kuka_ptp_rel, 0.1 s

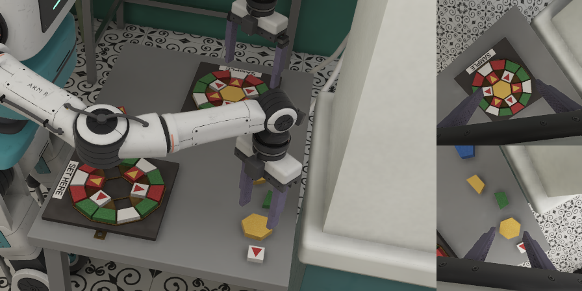R joints 80 22 -76 54 -104 92 -22, 608 -206 907, 0 0 -100, 80 -60 0, 67. L joints 98 35 -103 84 98 -83 -73, 529 201 949, 0 0 -100, 87 -50 0, 128. Torso joints 383. Base. Camera 617 -1110 1896, -8 73 -68, 98 18 8

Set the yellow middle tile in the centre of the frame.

R: PTP_REL {A1 -0.39, A2 -0.20, A3 -0.13, A4 -0.47, A5 -0.16, A6 -0.53, A7 -0.25}
